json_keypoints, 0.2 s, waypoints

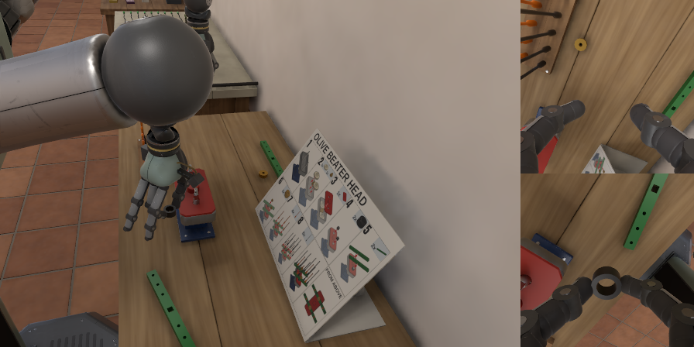R 395 -91 203, 0 0 -100, -77 -64 0, 20, tips 0 -20 144, 23 79 145, 0 17 145, -23 89 140. L 540 364 284, 0 0 -100, 94 35 0, 39, tips 0 29 145, 23 -102 129, 0 -27 147, -23 -103 129. Base. Camera 359 -710 746, 28 76 -59, 95 -30 8
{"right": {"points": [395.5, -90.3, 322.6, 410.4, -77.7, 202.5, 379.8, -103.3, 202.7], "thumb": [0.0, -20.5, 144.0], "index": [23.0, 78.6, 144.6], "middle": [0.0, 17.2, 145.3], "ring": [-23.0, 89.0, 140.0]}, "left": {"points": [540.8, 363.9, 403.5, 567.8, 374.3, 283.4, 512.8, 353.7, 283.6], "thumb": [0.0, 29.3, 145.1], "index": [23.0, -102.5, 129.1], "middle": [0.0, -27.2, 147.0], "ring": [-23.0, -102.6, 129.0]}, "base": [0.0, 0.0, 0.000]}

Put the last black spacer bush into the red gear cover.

{"right": {"points": [406.5, -41.1, 337.0, 415.7, -32.8, 217.0, 396.5, -48.8, 217.0], "thumb": [0.0, -11.3, 140.8], "index": [23.0, 77.5, 145.3], "middle": [0.0, 3.6, 140.3], "ring": [-23.0, 89.7, 139.6]}, "left": {"points": [540.5, 364.5, 403.5, 567.7, 374.9, 283.4, 512.6, 354.3, 283.6], "thumb": [0.0, 29.9, 145.1], "index": [23.0, -102.5, 129.0], "middle": [0.0, -27.1, 147.0], "ring": [-23.0, -102.0, 129.4]}, "base": [0.2, 0.1, 0.000]}
